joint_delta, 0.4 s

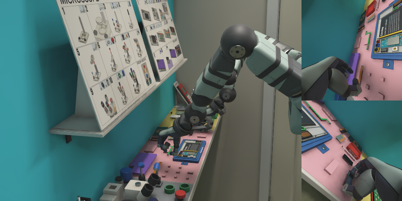R joints 120 32 41 127 50 38 -1, 468 -182 7, 5 0 -100, 100 -8 5, 7, tips 14 26 91, 15 53 91, 5 36 63, -8 34 56. L joints 137 22 18 118 10 20 -46, 526 174 57, 16 14 -98, -87 49 -7, 8, tips 14 -24 91, 15 -53 92, 5 -36 62, -8 -34 55. Torso joints 670. Base. Camera 210 1266 591, 31 -91 -28, -95 -31 -5

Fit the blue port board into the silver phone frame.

R498500499498498501498501t500500500i499501501m500500500r500500500 L486483513463608506685498t501498499i500500499m500500500r500500500 B500500500
